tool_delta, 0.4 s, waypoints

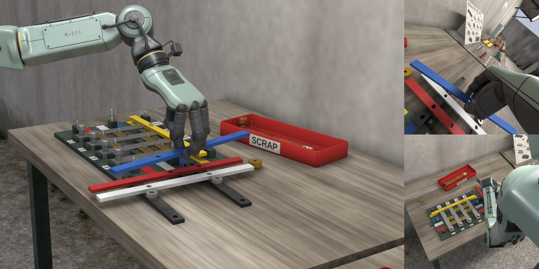R -28 417 1254, 2 100 -1, 68 -2 -73, 14, tips 20 39 149, 31 72 150, 9 72 150, -13 52 67. Base. Camera 501, 0 30 95, 100 -1 0

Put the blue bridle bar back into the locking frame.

R526442498500502465486t502524492i498489496m499488495r500500500 B500500500
